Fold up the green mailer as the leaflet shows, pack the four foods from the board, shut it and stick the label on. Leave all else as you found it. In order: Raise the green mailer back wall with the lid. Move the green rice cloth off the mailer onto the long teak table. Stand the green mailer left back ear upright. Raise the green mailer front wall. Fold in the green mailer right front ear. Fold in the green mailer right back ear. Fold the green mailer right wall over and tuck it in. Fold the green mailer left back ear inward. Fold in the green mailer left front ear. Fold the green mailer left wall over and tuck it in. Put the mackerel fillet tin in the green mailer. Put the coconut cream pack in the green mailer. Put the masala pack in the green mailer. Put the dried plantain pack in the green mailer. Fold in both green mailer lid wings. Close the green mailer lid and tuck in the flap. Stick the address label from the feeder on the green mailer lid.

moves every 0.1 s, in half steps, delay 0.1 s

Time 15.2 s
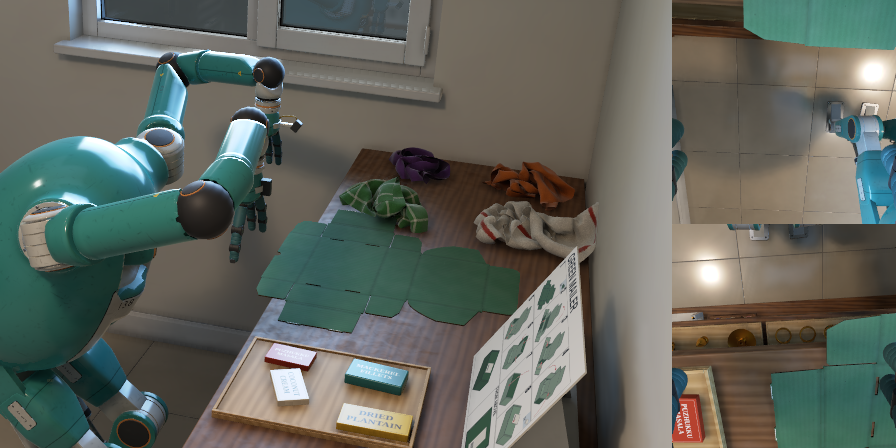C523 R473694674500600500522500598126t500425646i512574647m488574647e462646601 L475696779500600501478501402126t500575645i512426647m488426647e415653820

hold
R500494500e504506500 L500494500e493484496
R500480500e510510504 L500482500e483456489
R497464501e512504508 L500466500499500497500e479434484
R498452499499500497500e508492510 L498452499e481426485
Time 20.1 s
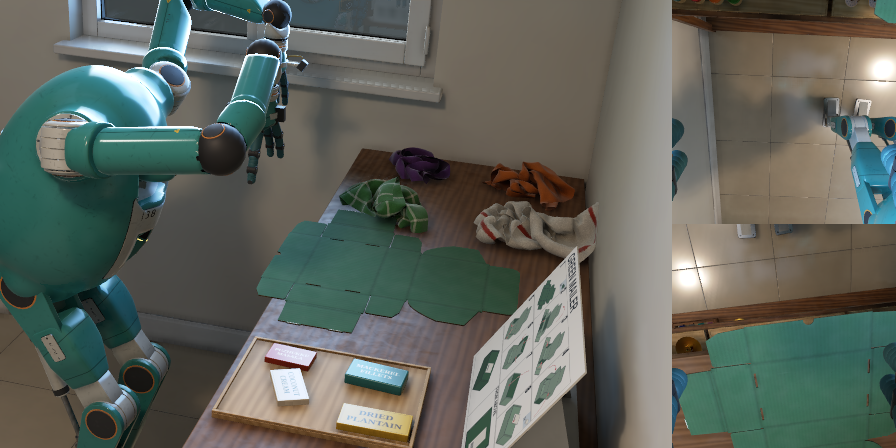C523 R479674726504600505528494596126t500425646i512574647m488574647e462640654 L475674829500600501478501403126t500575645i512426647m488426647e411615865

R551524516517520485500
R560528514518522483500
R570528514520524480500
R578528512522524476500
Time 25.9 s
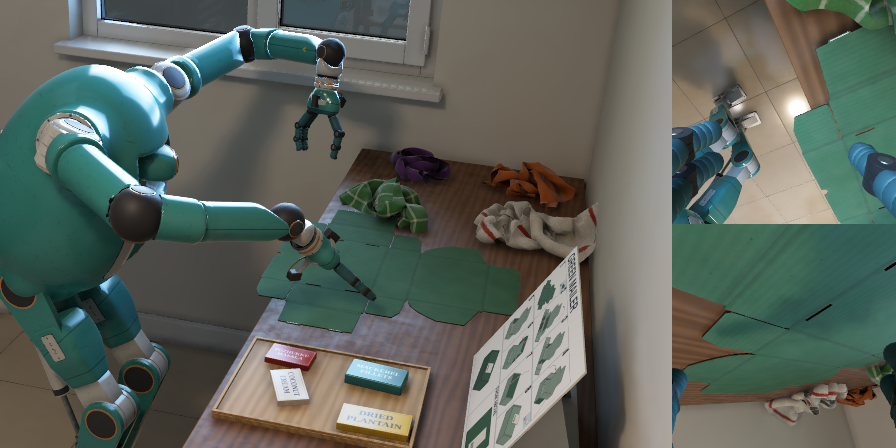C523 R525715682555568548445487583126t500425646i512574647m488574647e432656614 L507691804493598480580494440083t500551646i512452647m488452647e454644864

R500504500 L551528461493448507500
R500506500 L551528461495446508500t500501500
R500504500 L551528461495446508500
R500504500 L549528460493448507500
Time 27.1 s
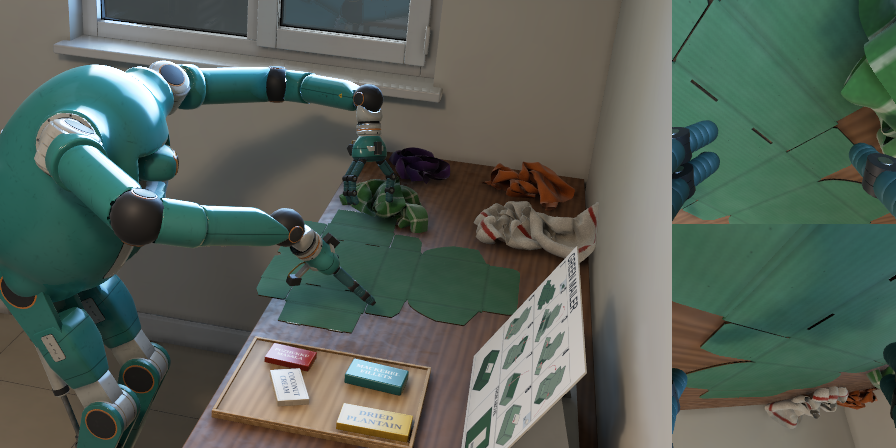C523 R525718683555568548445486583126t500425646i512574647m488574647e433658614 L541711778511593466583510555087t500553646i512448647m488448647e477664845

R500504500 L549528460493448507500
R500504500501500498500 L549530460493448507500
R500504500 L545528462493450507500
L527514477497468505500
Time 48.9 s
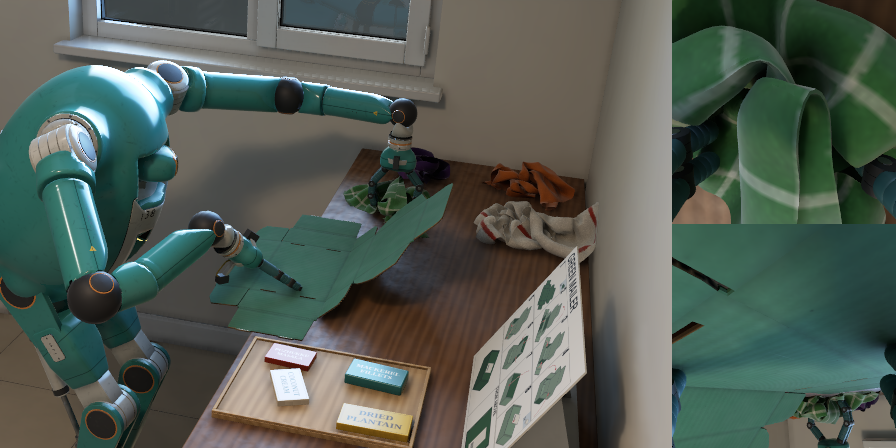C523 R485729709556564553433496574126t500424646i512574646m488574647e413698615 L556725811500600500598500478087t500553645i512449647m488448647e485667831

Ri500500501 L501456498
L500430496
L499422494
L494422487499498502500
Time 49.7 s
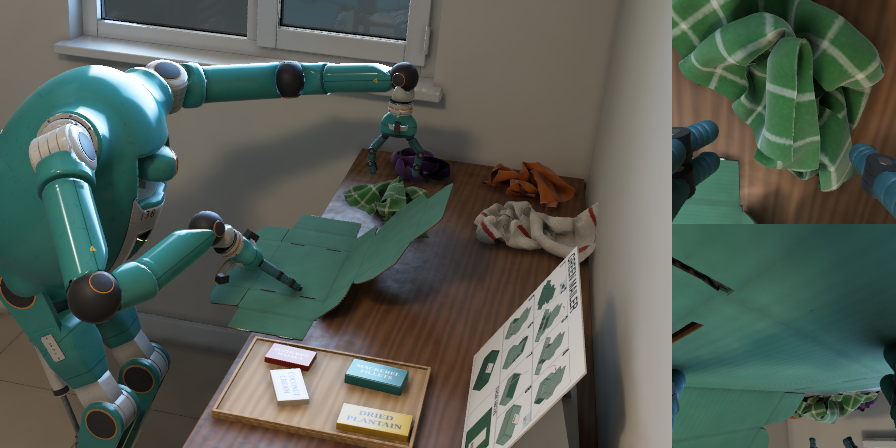C523 R485729709555564554433495574126t500424645i512574647m488574647e413698615 L553700804499600497599500483087t500553645i512449647m488448647e486656831

L465520409480466513500
Rt500507503 L465526409478466512500
L467534415478466512500
L471548422478468512500
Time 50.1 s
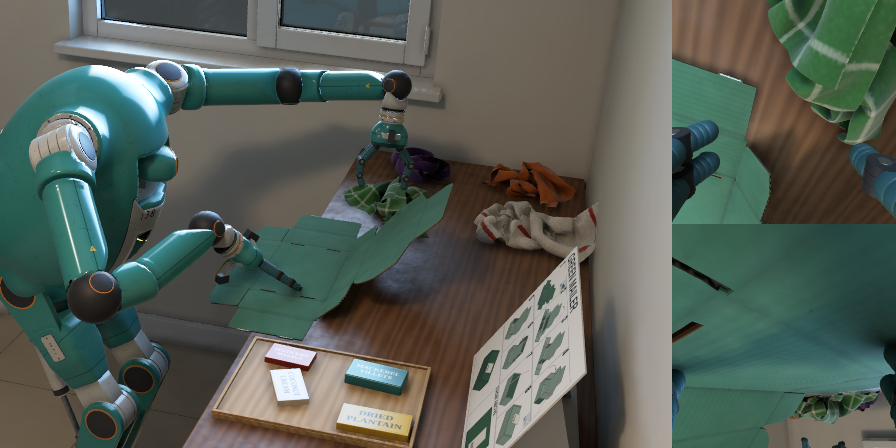C523 R485729709555564554433495574126t500424645i512574647m488574647e413698615 L545703785494598481599508508087t500553645i512449647m488448647e486662831

L477562428481468511500
L479572432481470511500
L480578435481470511500
Ri500500499 L485560453486476508500
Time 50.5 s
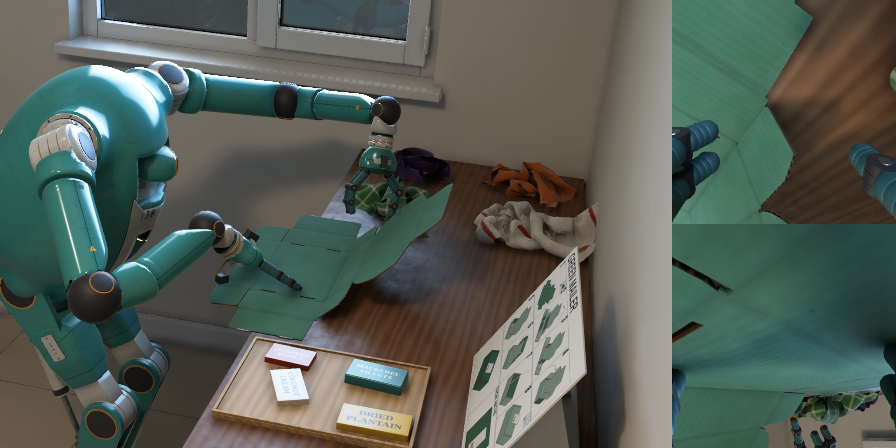C523 R485729709555564554433496574126t500424645i512574647m488574647e413698615 L539716768492593465594519530087t500553645i512449647m488448647e484672831

Rt500507502 L495528478
hold
hold
Ri500499501
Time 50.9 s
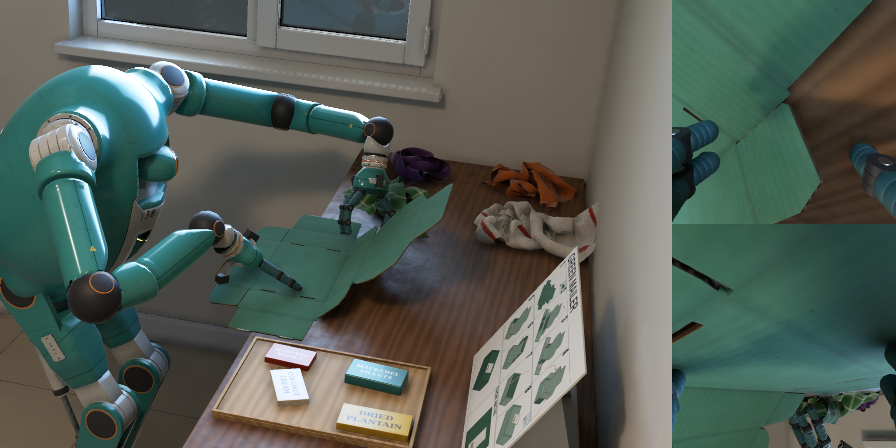C523 R486729709556564553433496574126t500424645i512574646m488574647e413698615 L537724761493591459589524538087t500553645i512449647m488448647e483678831

L500504481
Rt500507503 L498506447
L495506426498500499500
Rt500508503 L488504426
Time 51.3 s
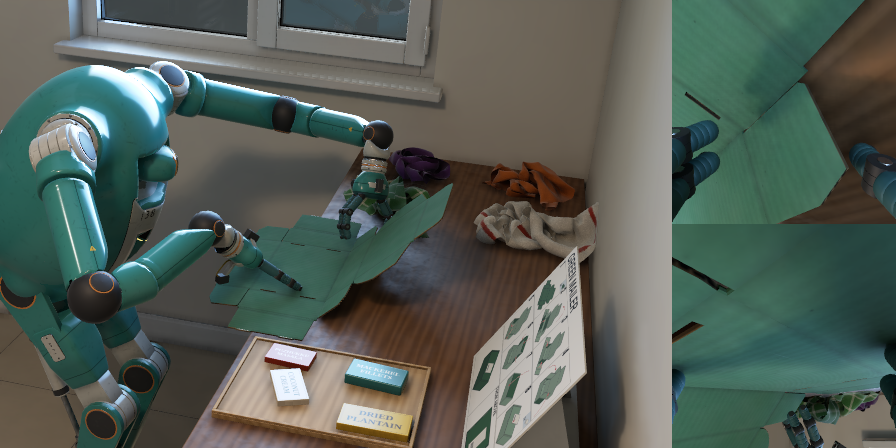C523 R486729709555564554433496574126t500424645i512574646m488574647e413698615 L537724754494591459589524538087t500553645i512449647m488448647e484678827

L478496448499500494500
Ri500499501 L468484480499500487500
L464482501495500478500
L471488505492500469500e470512559
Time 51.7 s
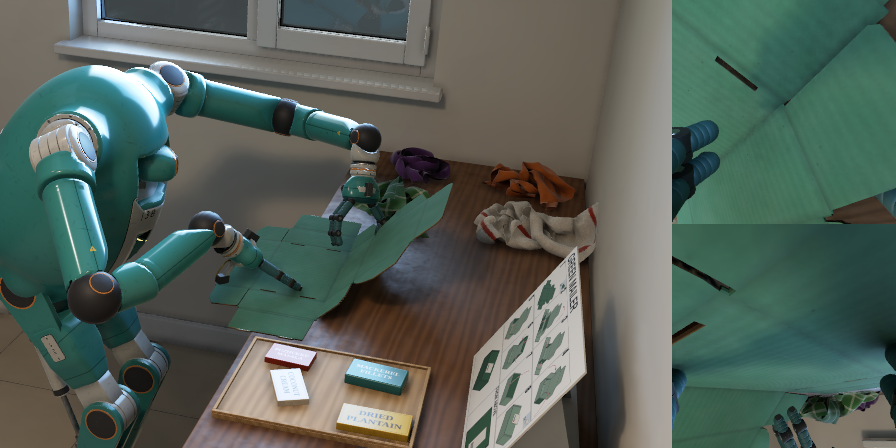C523 R486729709556564554433496574126t500425645i512575646m488574647e413698615 L531722745501591458591517538088t500553645i512449647m488448647e485679825

L478496505490500463500
L481502504491500461500
Rt500508503i500498500 L481504504491500461500
L481506504490500460500
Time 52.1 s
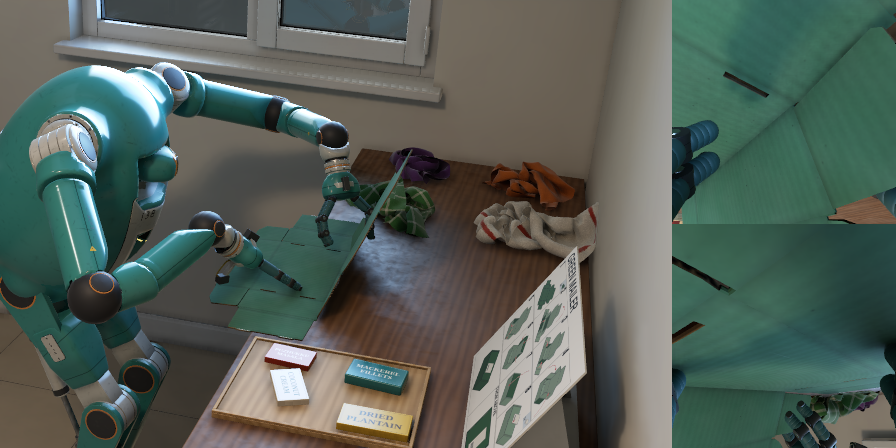C523 R486729709555564554433496574126t500424645i512574647m488574647e413698615 L527721746526584452592493537088t500554645i512449647m488448647e478682837

L482510505489500465500
L482514505492500471500
L486520503495500478500t500498501
Ri500498501 L494528501
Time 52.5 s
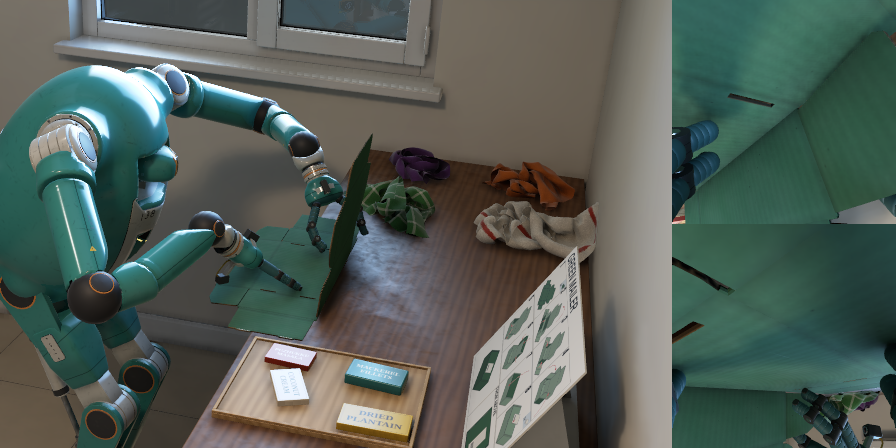C523 R486729709555564554433496574126t500424645i512574646m488574647e413698615 L523723747546571447588472538088t500554645i512449647m488448647e470686846

L500530500
L503530502t500498500i500497500
Rt500509504 Li500495501
Li500494501
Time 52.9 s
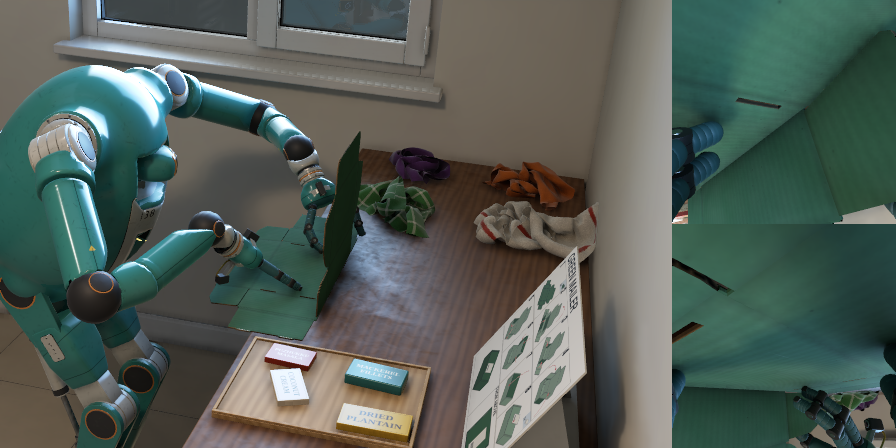C523 R485729709555564554433495574126t500424645i512574646m488574647e413698615 L522723746547569445588471538086t500553646i512452646m488448647e468688847

Li500493501
R496500502502498508500t500511501i500491500m500492500 Li500492501
R492468505496494510500t500513500i500488500m500488500 Li500491501
R488450511485488505500i500489500m500489500
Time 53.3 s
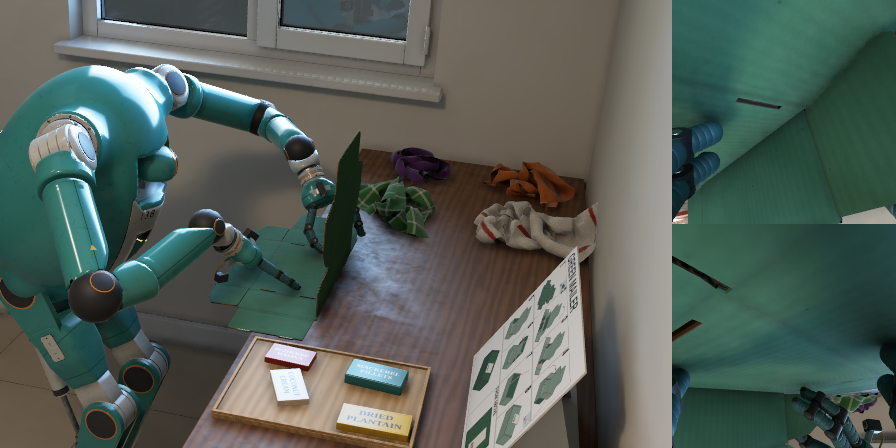C523 R484728710553566553433495574121t500431647i512568647m488569647e414697615 L522723746546569444588472538085t500553646i512452646m488448647e468688847

R483464515471486501500t500507499i500489500m500490500e557458510 Li500490502
R479484518464486501500t500506500i500489500m500489500e566466523 Li500489502
R478490517460486500500t500506500i500490500m500489500 L503528502i500489501
R477492518458484499500t500506500i500496500m500497500 Li500488501
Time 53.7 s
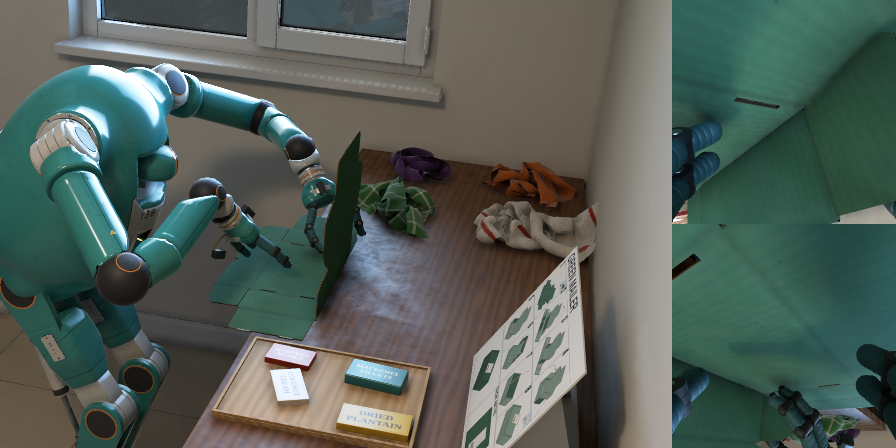C523 R480721713548577542425510566097t500441646i512554647m488555647e425689617 L522723746546569444588472538085t500552646i512451647m488448647e468688847

R478492519459484498500t500507500i500497500m500497500 Lt500500499
R477494521461486499500t500501500i500496500m500496500 Li500487500
R476496523460486500500t500511501i500487500m500487500 Lt500501500i500486500
R476496523458486499500t500502500i500499500m500499500e575468579 Li500485500
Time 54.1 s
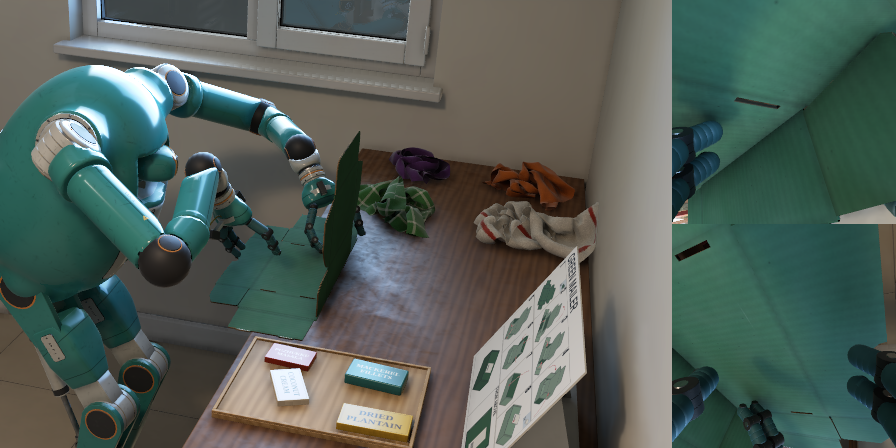C523 R474719717546586522419530550086t500446646i512549647m488550647e441685628 L522723746546569444588472538086t500553645i512451647m488448647e468688847

R475496524458486499500t500509500i500495500m500495500e575448583
R475500524460486500500t500498499i500506500m500505500e571432590 Li500484499
R475502524461486499500e561426594 Li500484499
R483524520468490498500t500496499e544436580 Li500483499
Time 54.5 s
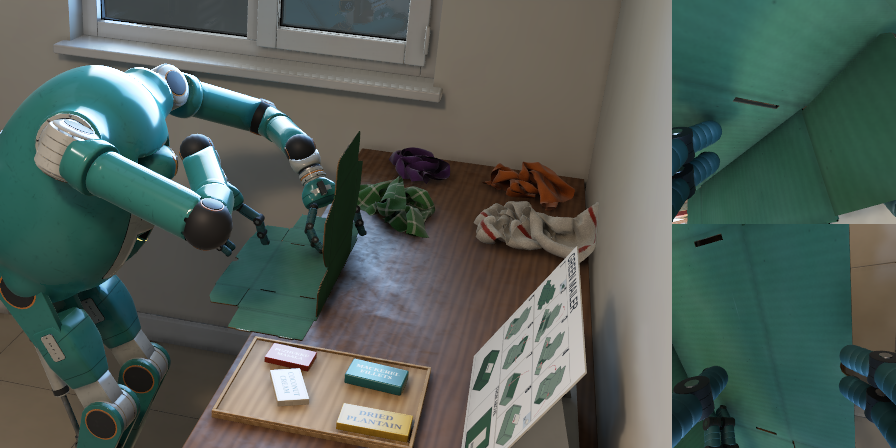C523 R468719721546589499415544529077t500452646i512546647m488547647e458674647 L522723746546569444588472538087t500554645i512451647m488448647e468688847

R498560511483494501500m500502499e523460550
R518568497493498503500e505490510
R540540490e495498485 Li500482498
R545494489507498504500e489482465
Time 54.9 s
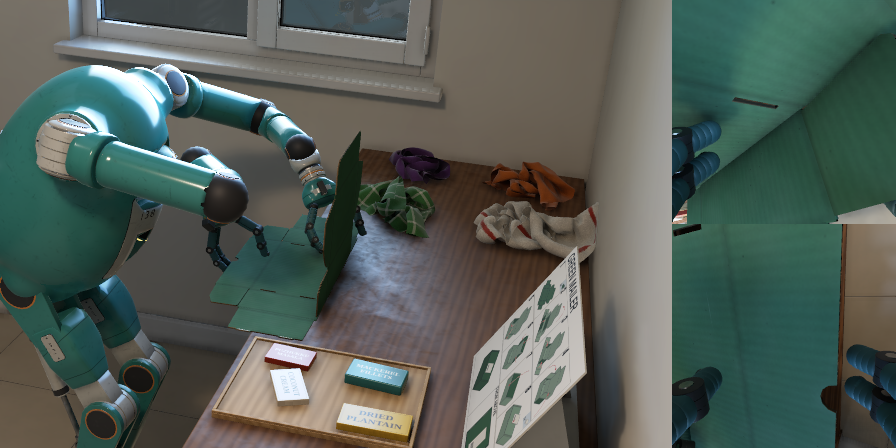C523 R469729723546588489414547519083t500449645i512550647m488549646e464666658 L523723746546569444588472538087t500554645i512450647m488448647e468688847

R530452491514496511500e486464448
R528432489520496517500e479456437 Li500482498
R541432488522496521500i500497500 Li500481498
R556446486524496525500i500496500
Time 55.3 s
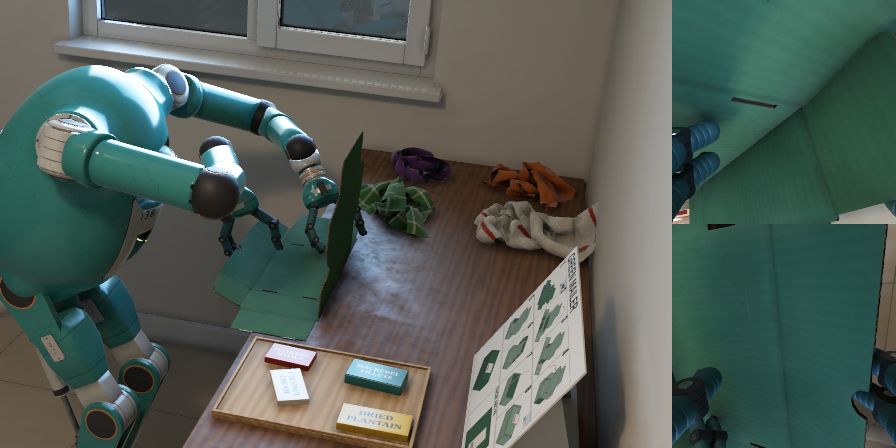C523 R476720720538593500410537522086t500449645i512553647m488551646e461659648 L523723746546569444588472538088t500554645i512450647m488448647e468688847

R569460485525496528500i500496500 Li500481498
R577478483523496531500i500496500m500495501
R585498483517496532500i500495500m500494501 L499530502506498499500t500499501i500480498
R581514485514496530500m500493501
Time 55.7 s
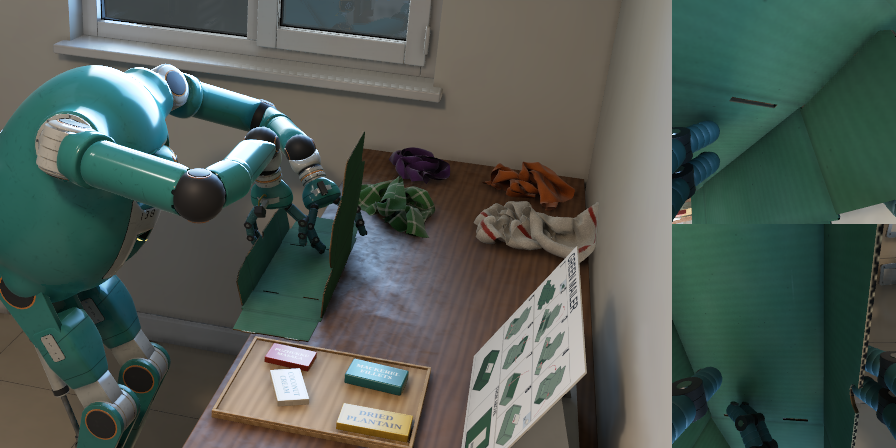C523 R490714717516597516403512523087t500449645i512553647m488554646e455656637 L523723746547569444588472539088t500554645i512449647m488448647e468688847

R571528486511498528500i500494500
R551526490506498520500i500493500m500494500 Li500480497
R527514496m500494500 Lt500499500
Ri500492500
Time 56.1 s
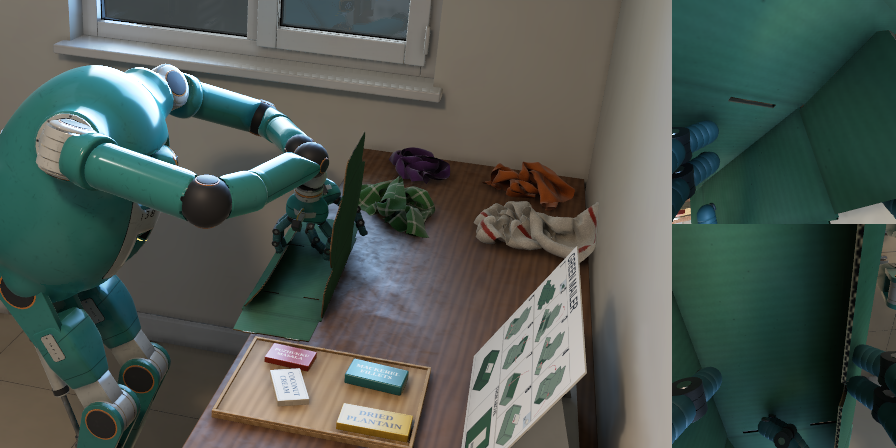C523 R502718715498597522402493521085t500449645i512552646m488550647e458661642 L523723746547569445588472539088t500554646i512449647m488448647e468688847

Li500480497
Ri500492500
hold
hold
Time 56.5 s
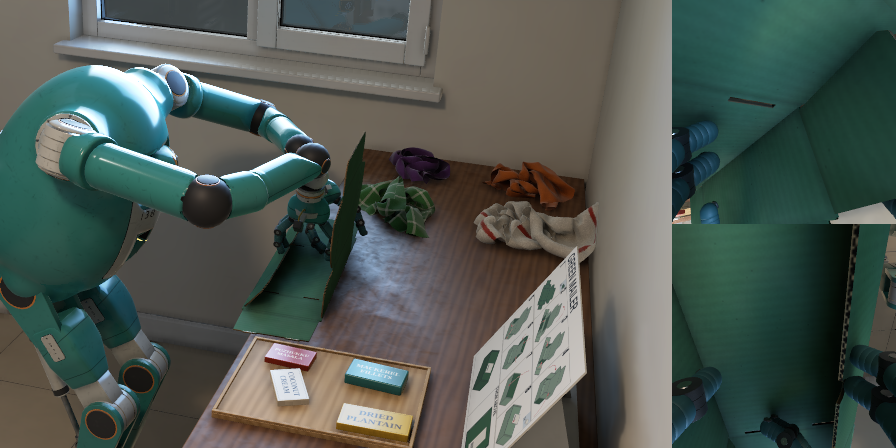C523 R502718715498597522402493521084t500449645i512551646m488549647e458661642 L523723746547569445588472539088t500553646i512448647m488448647e468688847

Lt500499499
R498500499m500498500
R473488497499500487500i500493501m500499500 Li500479497
R442476494500498474500
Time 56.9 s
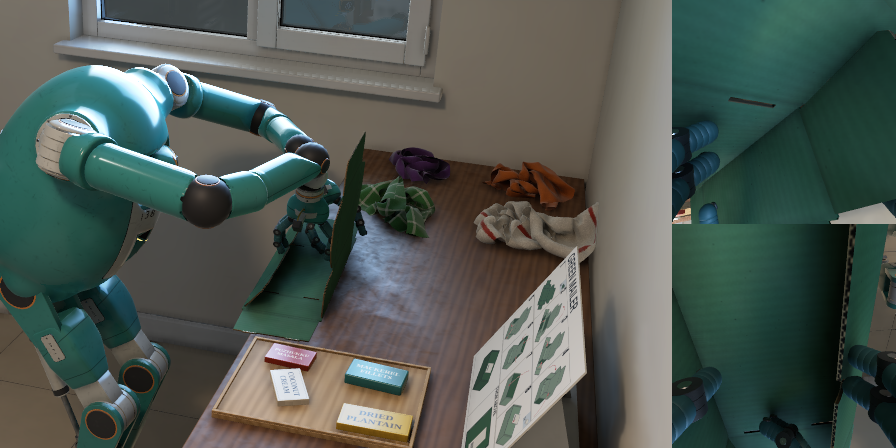C523 R501718715499598522402494521082t500449645i512549646m488548647e458661642 L523723746547569444588472539087t500553645i512449647m488448647e468688847

R423486472512496481500m500501500
R418506450528496494500m500502500
R428516435535498501500i500499500e393520389 Li500479496
R440518424538498500500i500501500m500502500e378512398
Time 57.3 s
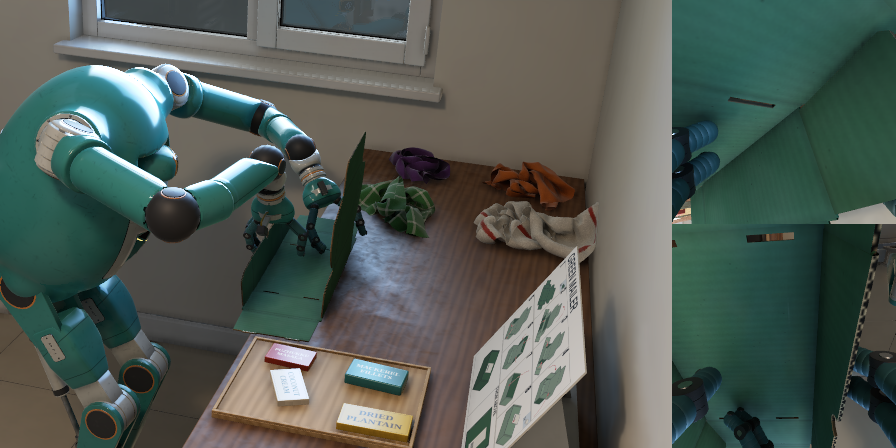C523 R485716708510593535402503520081t500449645i512545647m488548647e445661625 L523723746547569444588472539087t500553645i512448647m488448647e468688847

R454516412537498498500i500504500
R467516403538498496500i500505500
R475516398537498495500 Lt500500501i500479497
R482516401534500495500
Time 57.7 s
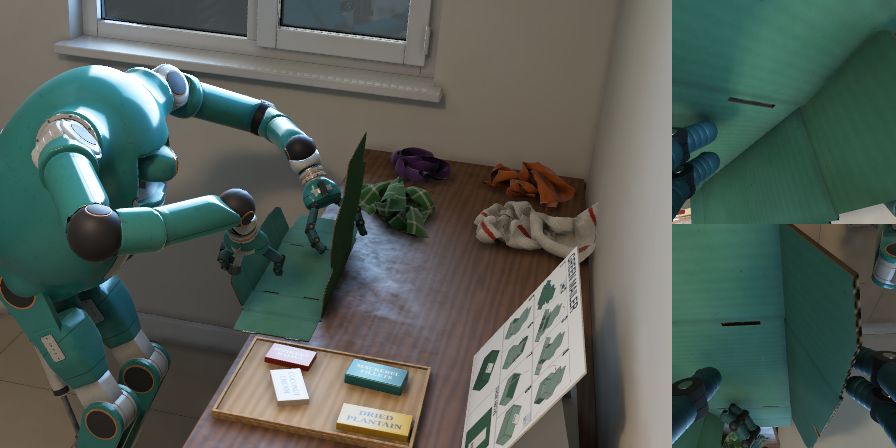C523 R475719689512579560402500519083t500449645i512548647m488550647e417662606 L523723746547569445588472539087t500553645i512448646m488448647e468688847

R525512431522500495500
R573506468
R591504499
R586504514
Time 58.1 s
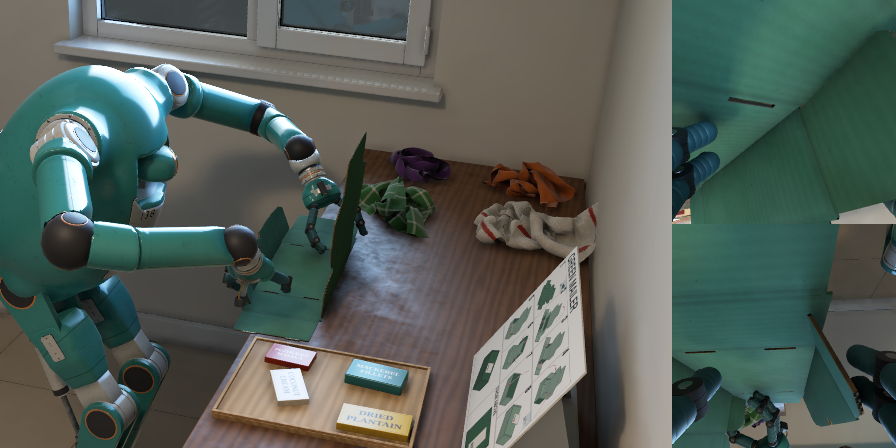C523 R483720677514570570402500519085t500449645i512549647m488552646e407665603 L523723746547569445587471539088t500554646i512448646m488448647e468688847

R562504544
R538504574m500496500 Lt500499500
R520502591 Li500479498
R505502593
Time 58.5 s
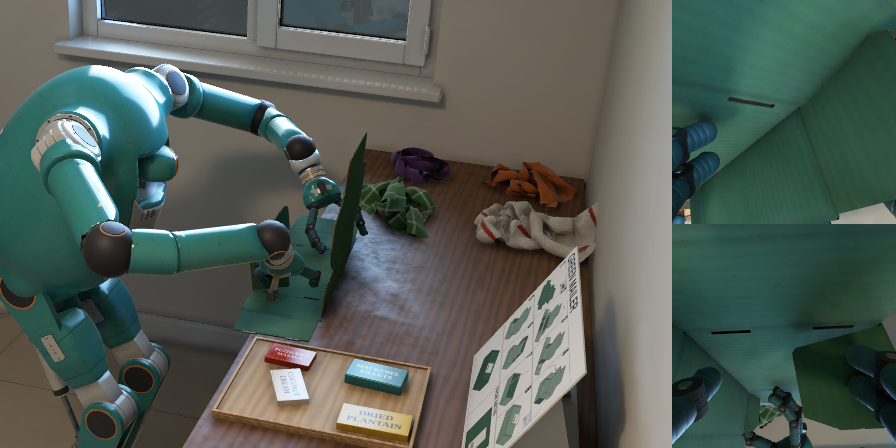C523 R495721688513570570402500519084t500449645i512549647m488551646e422671609 L523723746547569445588471539088t500554646i512448646m488448647e468688847

R479502577e523496512 Lt500499500
R457502556
R466500528
R490500505502500501500m500501500
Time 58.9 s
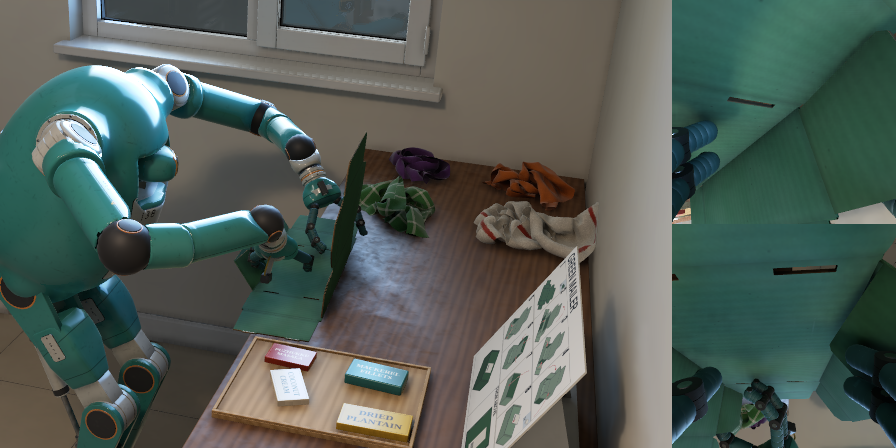C523 R490721703514571569402500519082t500449645i512549647m488548646e428671612 L523723746547569445588472539088t500553646i512448647m488448647e468688847

R518502469i500502499 Li500478497
R535502434
R529502417m500501500
R516504411i500501500
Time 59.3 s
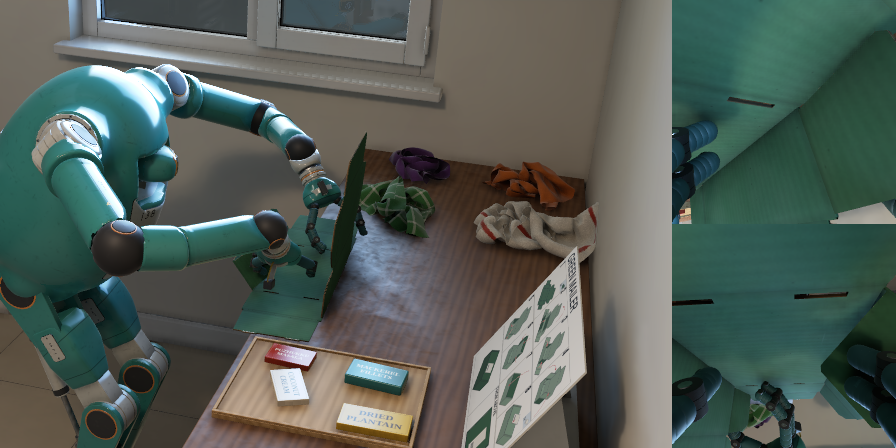C523 R494721694513570570402500519083t500449645i512550646m488549646e425671611 L523723746547569445588472539088t500553646i512448647m488448647e468688847

R505506411
R499506409
R501508406i500499500
R512510406
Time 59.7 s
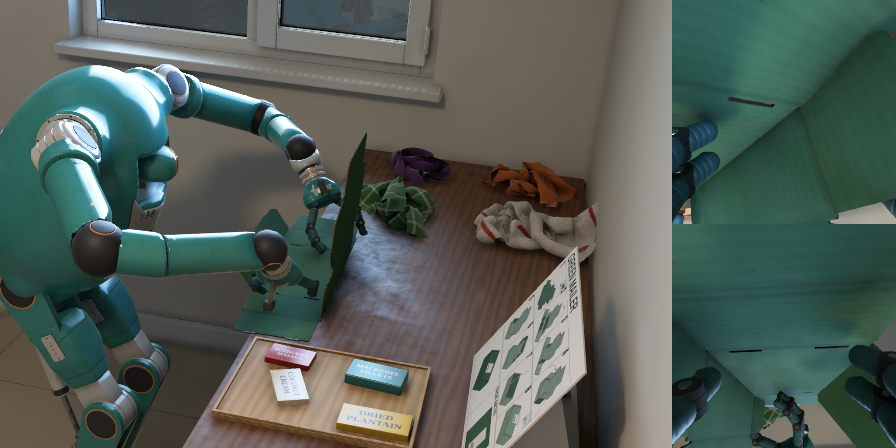C523 R494722674513570570402500519084t500449645i512551646m488549646e418670607 L523723746547569445588472539088t500553646i512448647m488448647e468688847

R545510434 Lt500499499i500478496
R573510475
R560508524
R526506559
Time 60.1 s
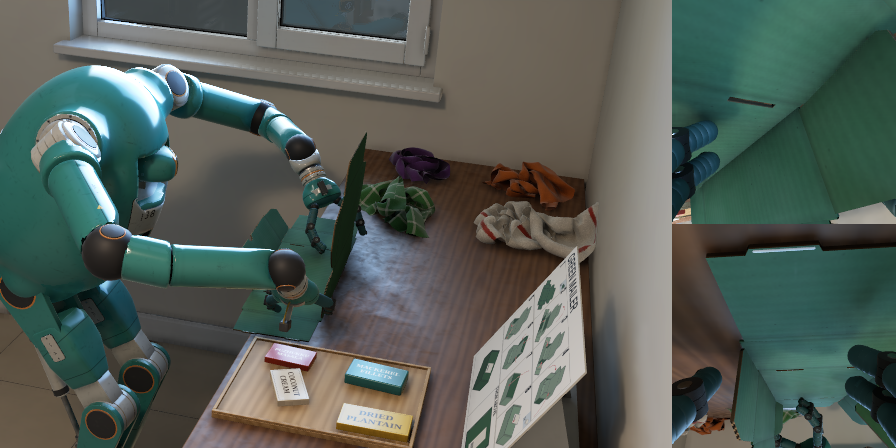C523 R504724664513570570402500519084t500449645i512550646m488549646e422673609 L523723746547569445588472539087t500552645i512448647m488448647e468688847

R481504559
R448500540 Lt500500501
R449498539 Lt500501501
R468496553
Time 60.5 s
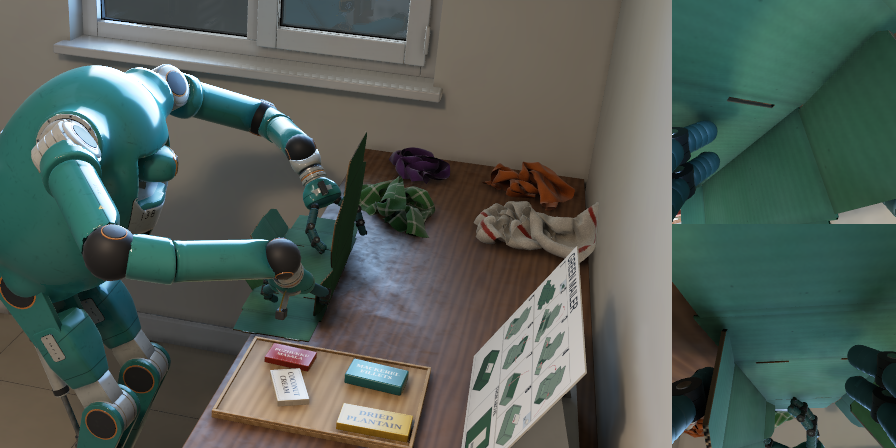C523 R499724675514571570402500519085t500448645i512550646m488549646e422673610 L523723746547569445588472539087t500553645i512448647m488448647e468688847

R488496568
R500496578e530498517
R513494587 Lt500499500
R525492592
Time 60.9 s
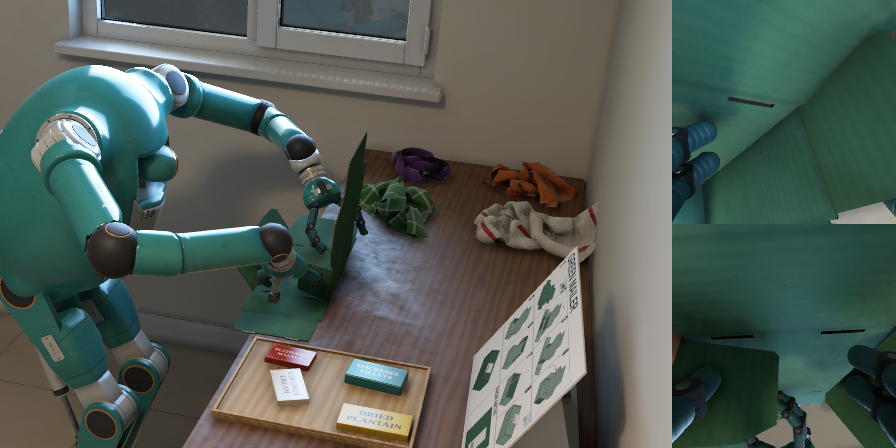C523 R496723690514570570402500520084t500449645i512550646m488549646e423672610 L523723746547569445588471539089t500554646i512448647m488448647e468688847

R527496565
R526500531m500501500 Lt500499500
R516502508
R504496500 Lt500499500
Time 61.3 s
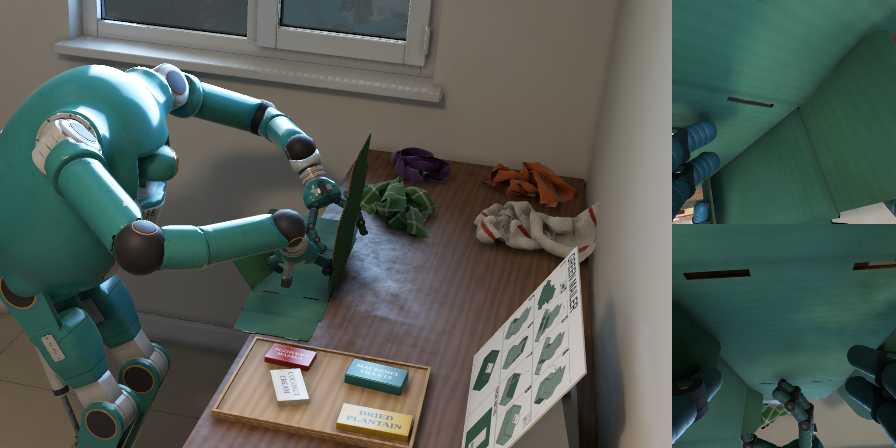C523 R501722702513570570402500519083t500450645i512550646m488550646e433673617 L523723746547569445588471539088t500554645i512448646m488448647e468688847

R487464491
R470428483
R472414473
R484418461
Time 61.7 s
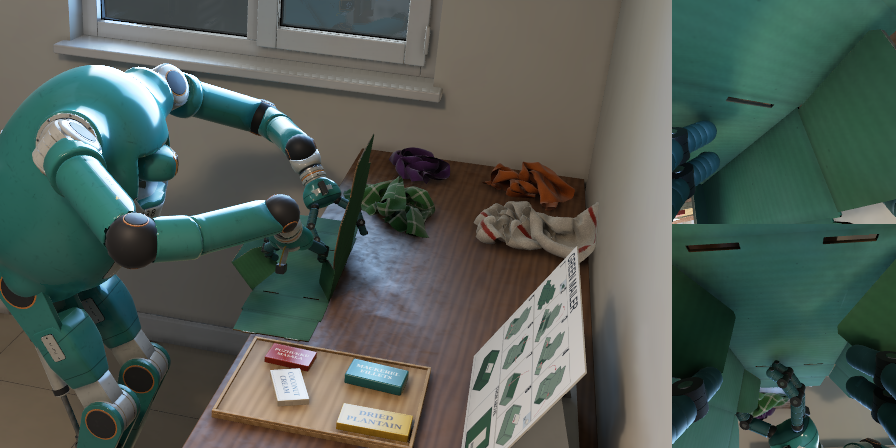C523 R497711699514570570402500519083t500449645i512549646m488550646e431669614 L523723746547569445588471539088t500553645i512447646m488448647e468688847

R488450438 Li500479497
R485486412 Lt500499501
R483508397
R483512397
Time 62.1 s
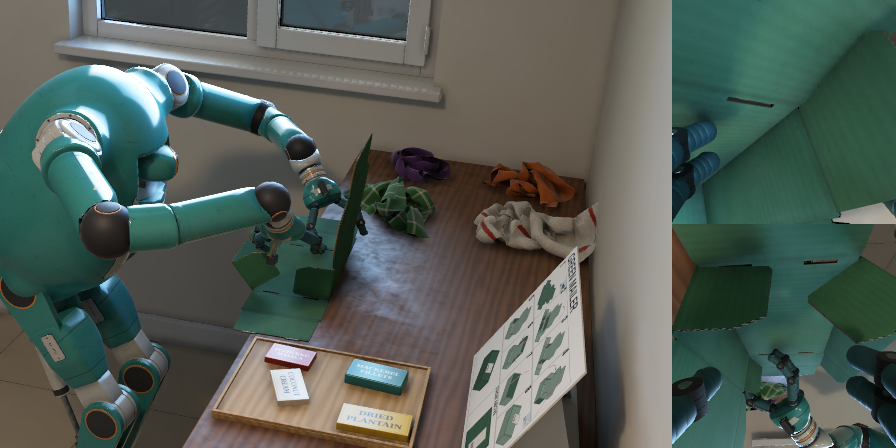C523 R494702684514570570402500519083t500449645i512549646m488550646e422662608 L523723746547569445588472539088t500553646i512448646m488448647e468688847

R490508434 Lt500498500
R498504477 Li500480497
hold
hold
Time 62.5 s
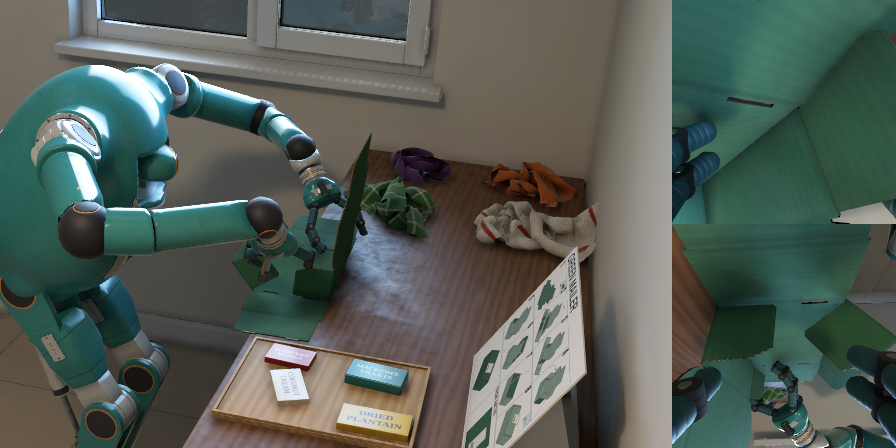C523 R492704672514570570402500519083t500449645i512549646m488550646e414661604 L523723746547569445588471539088t500553646i512447646m488448647e468688847

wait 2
R503502499
R504504500
hold
Lt500500499
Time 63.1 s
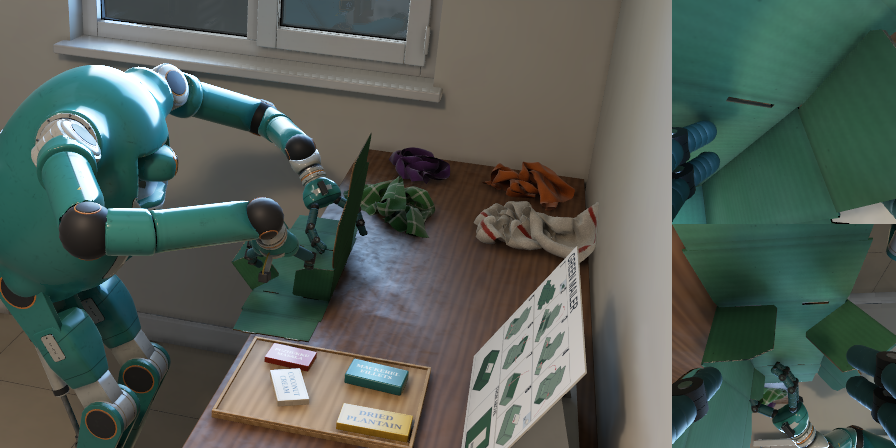C523 R492704672513570570402500519083t500449645i512549646m488550646e414661605 L523723746547569445588471539087t500553646i512448646m488448647e468688847

R501500498
hold
R487508494501500491500 L496532502504498500500i500480497
R456524486502500475500 L496532502503496499500
R432536480502498463500 L495532504500496500500
R427538477502498459500 L495532504500494500500t500500501i500481497
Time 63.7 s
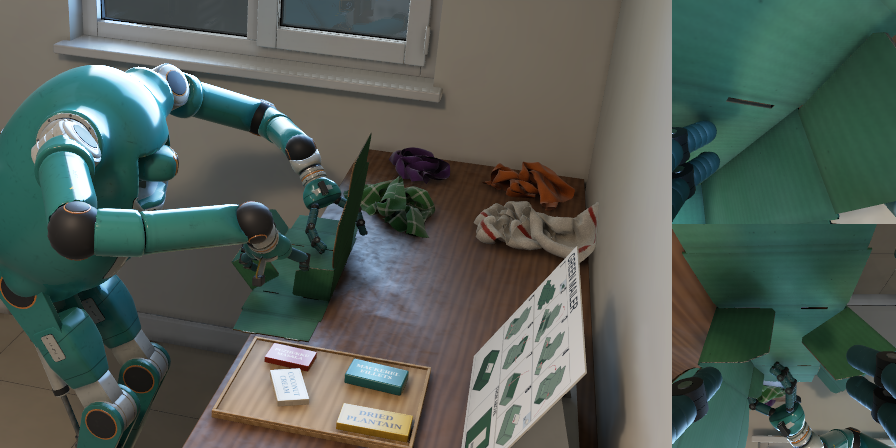C523 R488706671520568570402509519083t500449645i512549646m488550646e407660602 L523723746547568444587472540088t500553645i512447646m488448647e467688847

R432536480504498460500e405458489 L497532505500494500500
R441534481502498463500
R449532484503498466500
R453534484502498468500 L497530501t500499500
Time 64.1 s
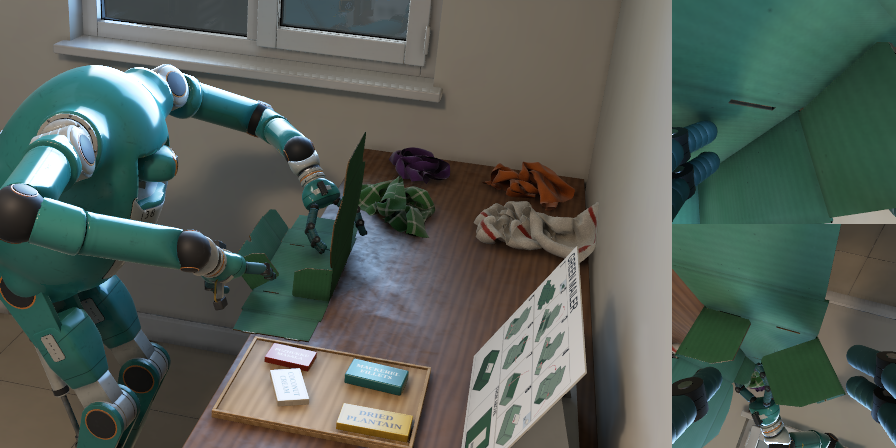C523 R473714667538558572409537519083t500449645i512549646m488550646e386652599 L523723747548567443587474543088t500554646i512448646m488448647e466689848

R459538483502498468500
R461542482502498468500e456524503
R462550481502498463500 Lt500499500
R464556479502498459500
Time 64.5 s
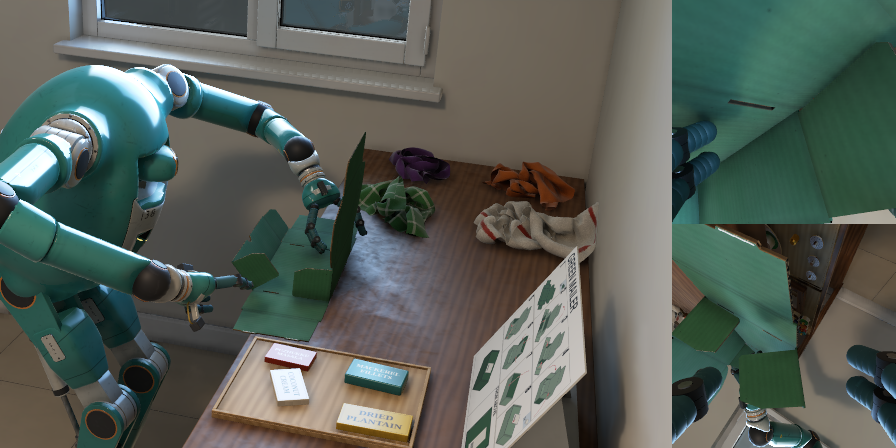C523 R463721663551546573421558519083t500449645i512549646m488550646e375652600 L523723747548567443587474543088t500553646i512448646m488448647e466689848

R466558476504498457500
R470558476502498459500
R477562481502498459500
R488572485502498459500
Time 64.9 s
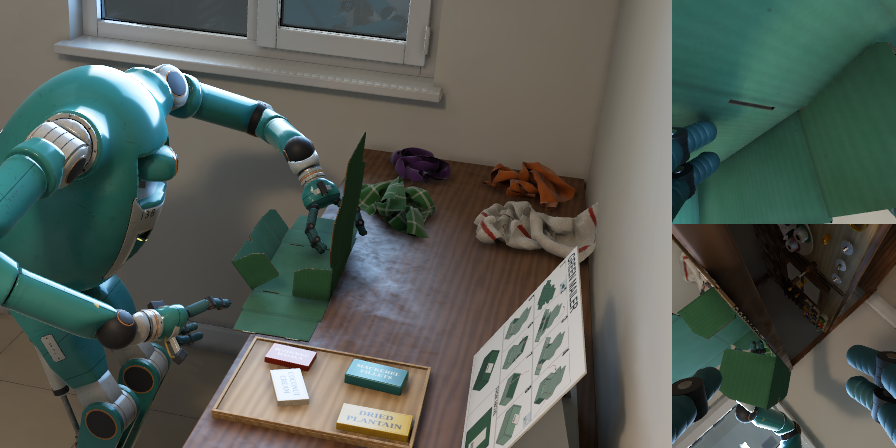C523 R456732658562526574443580519083t500449645i512549646m488550646e359675604 L523723747548567443587474543088t500553645i512448646m488448647e466689848

R505586489503498462500
R515584495502500468500
R512548500501500484500
R504514500 Li500481498
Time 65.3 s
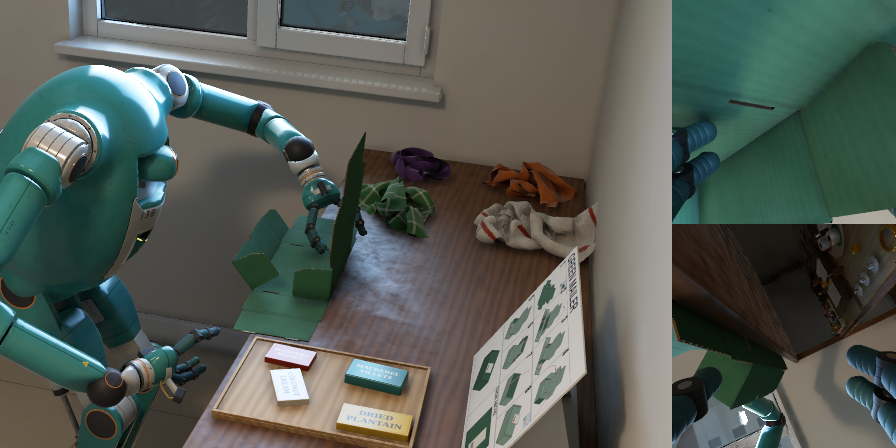C523 R456749656566506575468593521083t500449645i512549646m488550646e357702617 L523723747548567443587474543088t500553645i512448646m488448647e466689848

hold
hold
R501500498500500500500
R503500499
R523500505
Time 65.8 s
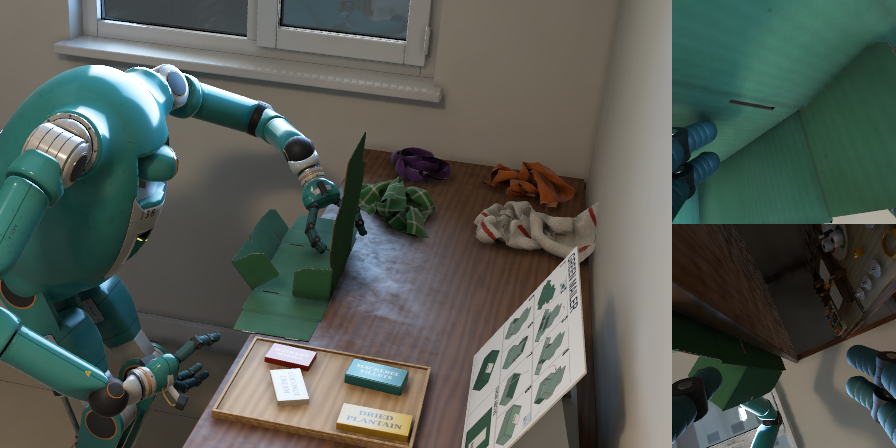C523 R456751656566505575470593520083t500449645i512549646m488550646e357704617 L523723747548567443587474543088t500553645i512448646m488448647e466689848

R549498512
R560492514
R554484513
R533464512502500501500
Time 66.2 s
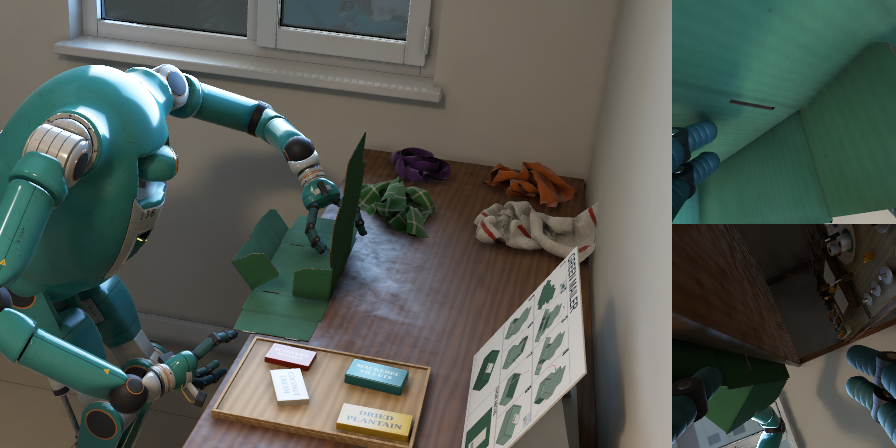C523 R466749659566505575470593520083t500449645i512549646m488550646e363707617 L523723747548567443587474543088t500553645i512448647m488448647e466689848

R515440507505500503500
R504424509505496510500e495444463
R500416519504492519500e507422452 Lt500500501
R501416529506490525500t500499500e513414454
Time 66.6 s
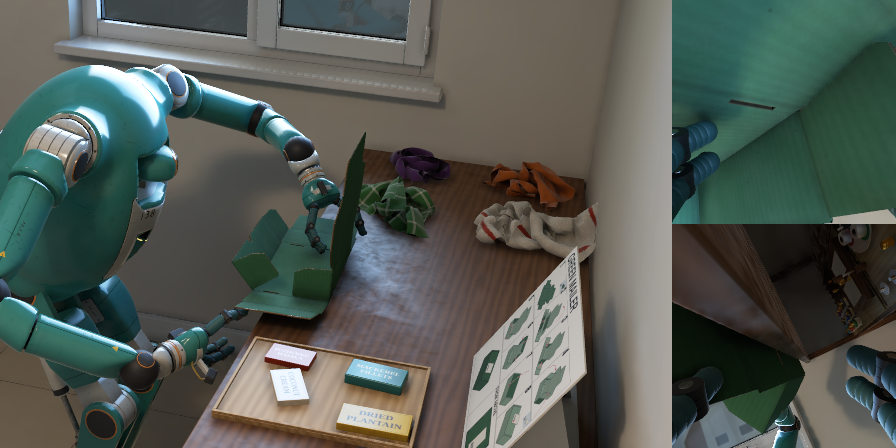C523 R469735661564506577464591522083t500450645i512549646m488550646e365700613 L523723747548567443587474543088t500553645i512448647m488448647e466689848

R501418539509490527500t500498500e522418462
R502424549508492529500e530422467 Lt500499500
R503430559509492530500e536426473
R504448571515496529500t500497500 Lt500499499
